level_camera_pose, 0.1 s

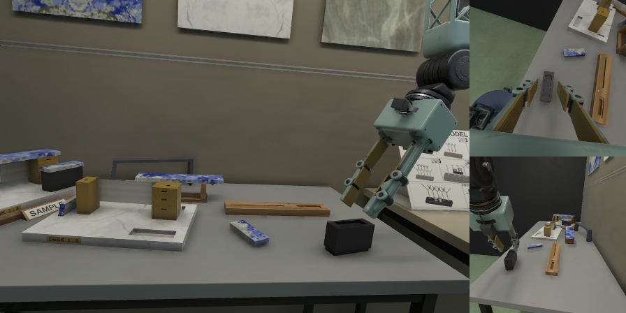R 291 182 562, -51 84 -18, -34 0 94, 56. Camera 1151, 1 19 98, 100 -7 0
R573546391449584482466500594056

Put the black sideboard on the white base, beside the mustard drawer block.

R572547390449584482466500594056
